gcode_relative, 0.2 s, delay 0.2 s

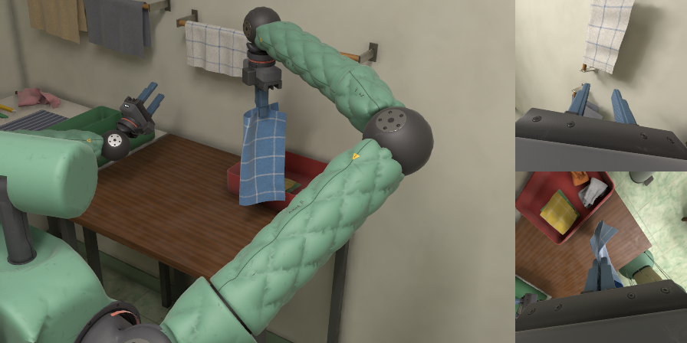R 760 20 337, 0 -1 -100, -47 -88 1, 2. L 839 444 264, 87 0 50, 50 0 -87, 40. Camera -357 -710 903, 73 48 -48, 56 -83 2

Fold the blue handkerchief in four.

T1 G91 G1 X22.7 Y2.5 Z1.6 A0.2 B0.0 C6.8 S3.1
